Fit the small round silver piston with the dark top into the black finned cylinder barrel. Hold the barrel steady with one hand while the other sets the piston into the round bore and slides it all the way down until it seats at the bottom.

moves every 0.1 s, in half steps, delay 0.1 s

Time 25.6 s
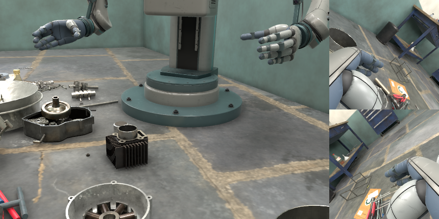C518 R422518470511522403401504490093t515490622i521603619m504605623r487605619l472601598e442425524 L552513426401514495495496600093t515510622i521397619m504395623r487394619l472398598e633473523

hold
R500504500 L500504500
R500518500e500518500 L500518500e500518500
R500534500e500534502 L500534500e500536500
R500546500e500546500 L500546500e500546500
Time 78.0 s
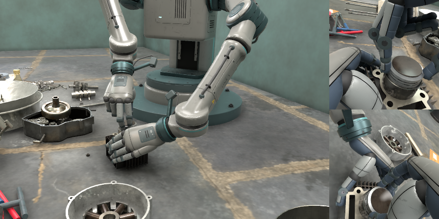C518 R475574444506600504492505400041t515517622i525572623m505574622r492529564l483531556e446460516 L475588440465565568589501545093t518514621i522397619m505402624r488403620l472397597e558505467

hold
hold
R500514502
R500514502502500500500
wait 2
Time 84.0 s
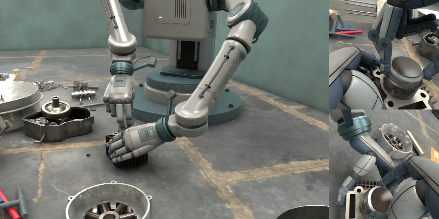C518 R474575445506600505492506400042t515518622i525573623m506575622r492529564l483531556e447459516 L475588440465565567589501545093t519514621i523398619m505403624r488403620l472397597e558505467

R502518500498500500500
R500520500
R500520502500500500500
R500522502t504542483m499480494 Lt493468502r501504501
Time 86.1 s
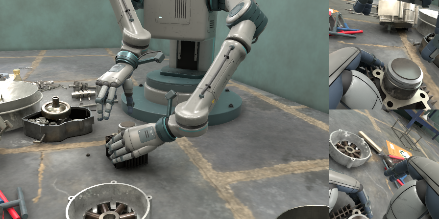C518 R468564435497598482448484416093t515490622i524604619m506605623r491530577l482531568e452458515 L475588440465565568589500546093t518514621i523398619m505402624r488402620l472397597e558505467

R490522486496514501500
R495524491l500501501 Lt495468502
R498522498l500501501
R500522500
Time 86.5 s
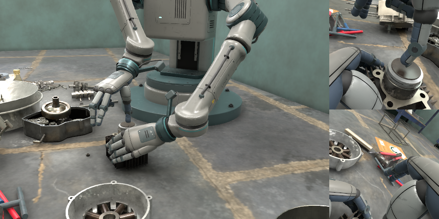C518 R466568432494598479439480423093t515490622i524604619m506605623r491531578l482532570e455463512 L475588440465565568589500546093t518514621i523398619m505402624r488402620l472397597e558505467

R500526502
R499534504t501501501
R499536504
hold
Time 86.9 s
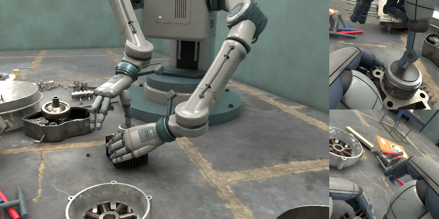C518 R466571432495598479439481423093t515489621i524604619m506605623r491531578l482532570e454466512 L475588440465565568589500546093t518514621i523398619m505402624r488402620l472397597e558505467

R503522505t500502501
hold
Rt500503501
R501518504
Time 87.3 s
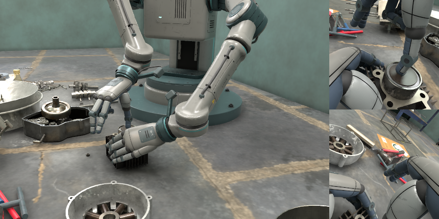C518 R466572432496598480439481423093t515489622i524604619m506605623r491531578l482532570e454466511 L475588440465565568589500546093t518514621i523398619m505402624r488402620l472397597e558505467

R501530504
R502542502
R502548502
R501550504
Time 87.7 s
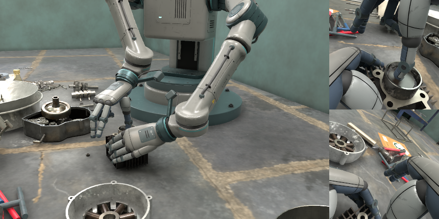C518 R466576431496598480439481423093t514489622i524604619m506605623r491531578l482532570e455470511 L475588440465565568589500546093t518514621i523398619m505402624r488402620l472397597e558505467

R501550504e497548492
R501550504t502504501e489550494
R499550506e499544494
R499548504e509540493
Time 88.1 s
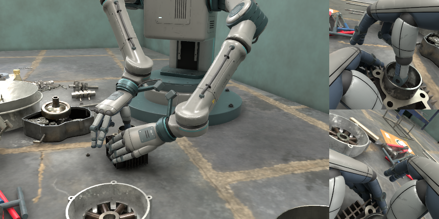C518 R466583432496598480439482423093t514489622i524604619m506605623r491531578l482532570e453477510 L475588440465565568589500546093t518514621i523398619m505402624r488402620l472397597e558505467

R501544504t502504501e511538493
R501538504
R501530506t503505501
hold
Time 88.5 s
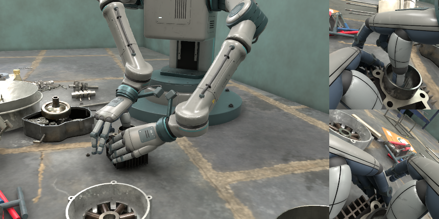C518 R466586431496598480439482422093t514489621i524604619m506605623r491531578l482532570e453480509 L475588440465565567589501546093t518514621i522397619m505402624r488402620l472397597e558505467

Rt503505501
hold
R499522506t504505501
R499492506
R499456504t504504501 Lt501473503i498521504m500512500r500504501
